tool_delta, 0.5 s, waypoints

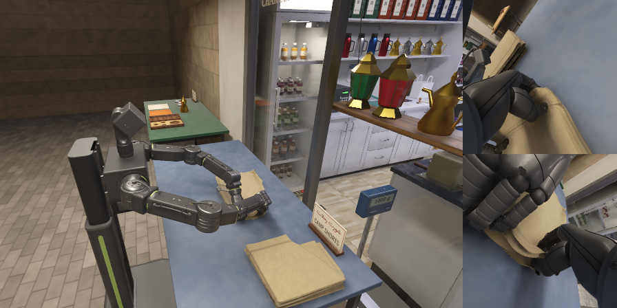R 151 821 1016, 24 96 13, -19 -9 98, 14, tips 14 29 102, 17 54 104, 3 58 104, -10 59 103, -23 61 92. L 32 822 985, 6 100 7, -29 -5 96, 12, tips 13 -33 101, 18 -56 105, 4 -58 105, -10 -60 102, -23 -61 92. Base. Camera 835, 0 43 90, 100 0 0

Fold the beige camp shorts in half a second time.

R501506503501501500495t500507499i500498500m500498500r500495500l500495500 L500506502501500500496t501495499i500504498m500503499r500505500l500505500 B500500500
